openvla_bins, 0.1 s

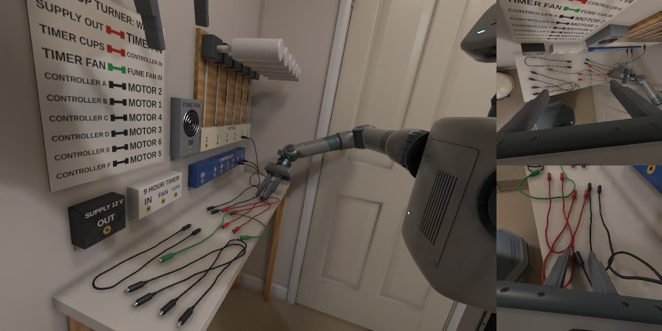R 65 135 1024, -56 76 -32, -71 -25 66, 38. L -109 -226 370, -9 69 72, 34 -66 67, 128. Base. Camera 403, 10 -96 -25

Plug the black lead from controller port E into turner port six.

128 128 128 128 128 128 76 128 128 128 128 128 128 255 128 128 128
